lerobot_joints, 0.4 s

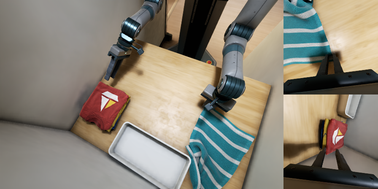R joints -7 5 3 125 -15 -71 -77, 544 -367 135, 70 -33 -63, 64 -10 76, 41. L joints 12 -7 -5 99 -5 -108 -18, 532 146 21, 5 -4 -100, -39 -92 2, 18. Torso joints 860. Camera 789 -23 812, -27 -21 -94, -31 94 -12
{"right_j1.pos": -7.3, "right_j2.pos": 5.0, "right_j3.pos": 3.2, "right_j4.pos": 125.4, "right_j5.pos": -14.8, "right_j6.pos": -71.3, "right_j7.pos": -76.6, "right_grip.pos": 32, "left_j1.pos": 12.4, "left_j2.pos": -7.5, "left_j3.pos": -4.6, "left_j4.pos": 98.5, "left_j5.pos": -4.5, "left_j6.pos": -108.4, "left_j7.pos": -18.4, "left_grip.pos": 14, "t1.pos": 860.5}

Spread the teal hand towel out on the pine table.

{"right_j1.pos": -7.2, "right_j2.pos": 5.0, "right_j3.pos": 3.2, "right_j4.pos": 125.4, "right_j5.pos": -14.8, "right_j6.pos": -71.4, "right_j7.pos": -76.6, "right_grip.pos": 32, "left_j1.pos": 11.6, "left_j2.pos": -8.3, "left_j3.pos": -6.4, "left_j4.pos": 99.5, "left_j5.pos": -5.0, "left_j6.pos": -108.7, "left_j7.pos": -16.7, "left_grip.pos": 14, "t1.pos": 860.2}
